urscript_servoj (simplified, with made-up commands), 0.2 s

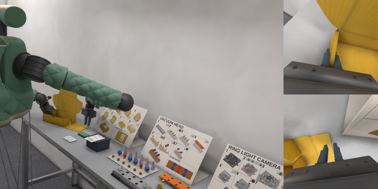R joints 63 48 -89 109 69 -73 64, 674 -175 893, 0 10 -99, -1 -99 -10, 18. L joints 62 50 -100 120 18 -68 89, 671 185 876, 59 0 -80, -1 -100 0, 9. Torso joints 851. Base. Camera -1049 -1395 1704, 88 40 -25, 43 -89 11
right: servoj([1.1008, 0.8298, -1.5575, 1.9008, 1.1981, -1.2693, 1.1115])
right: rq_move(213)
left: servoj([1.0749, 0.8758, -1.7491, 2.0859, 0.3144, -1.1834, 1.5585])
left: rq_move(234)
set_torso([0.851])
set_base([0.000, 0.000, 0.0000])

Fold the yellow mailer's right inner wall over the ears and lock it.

right: servoj([1.0744, 0.8211, -1.5632, 1.8772, 1.1718, -1.2416, 1.1049])
left: servoj([1.0607, 0.8733, -1.7498, 2.0833, 0.2678, -1.1851, 1.5834])
left: rq_move(255)
set_base([0.000, 0.000, 0.0003])
